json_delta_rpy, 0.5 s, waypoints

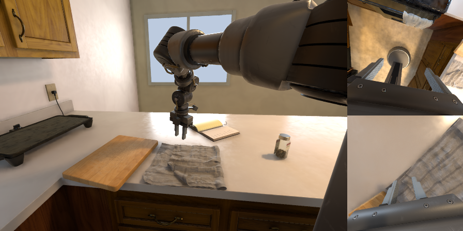R 287 -824 70, 5 -14 -99, -79 59 -13, 36. L 455 -45 405, 0 0 -100, 0 -100 0, 110. Camera 249 -50 432, 9 -95 -31, -100 -8 -2

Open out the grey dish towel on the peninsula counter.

{"right": {"position": {"x": 33.1, "y": 1.0, "z": -58.0}, "rotation": {"roll": 6.1, "pitch": 4.3, "yaw": 4.7}}, "left": {"position": {"x": 0.1, "y": -0.1, "z": 0.0}}}
